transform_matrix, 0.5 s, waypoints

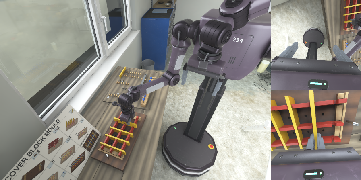R 464 -351 80, 0 0 -100, -97 -25 0, 8. L 375 -24 479, 0 0 -100, 0 -100 0, 110. Base. Camera 854 46 854, -58 -47 -66, -60 80 -5
right matrix: 0.251 -0.968 0.003 0.464 -0.968 -0.251 0.002 -0.351 -0.002 -0.003 -1.000 0.080; gripper: 0.008
left matrix: 1.000 0.000 -0.002 0.375 0.000 -1.000 0.002 -0.024 -0.002 -0.002 -1.000 0.479; gripper: 0.110
base: 0.000 0.000 0.000

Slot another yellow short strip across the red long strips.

right matrix: 0.252 -0.968 0.004 0.464 -0.968 -0.252 0.002 -0.351 -0.001 -0.004 -1.000 0.056; gripper: 0.000
left matrix: 1.000 0.000 -0.002 0.376 0.000 -1.000 0.003 -0.024 -0.002 -0.003 -1.000 0.479
